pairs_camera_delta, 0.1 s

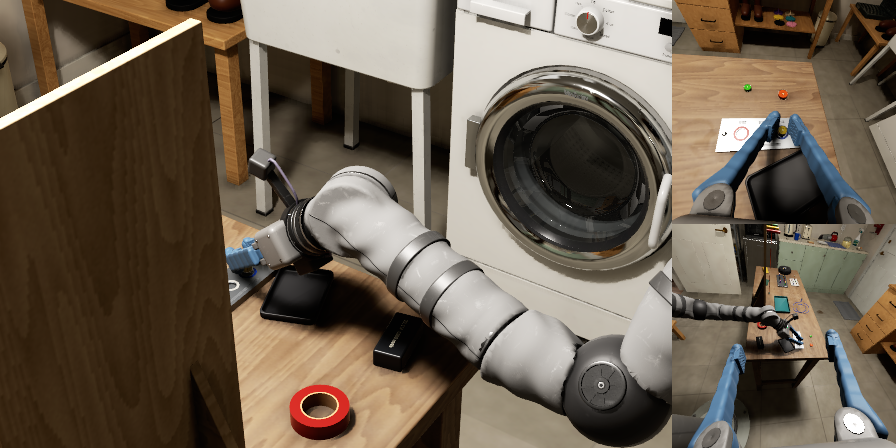R 189 -354 1230, -62 75 -24, -78 -54 32, 124. L -113 38 1343, -53 21 82, 71 -41 57, 13. Camera 833, -2 -82 -57

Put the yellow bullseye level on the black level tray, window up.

R: position x=+0 y=+0 z=+0 | L: position x=+0 y=-6 z=-4 grip=-1
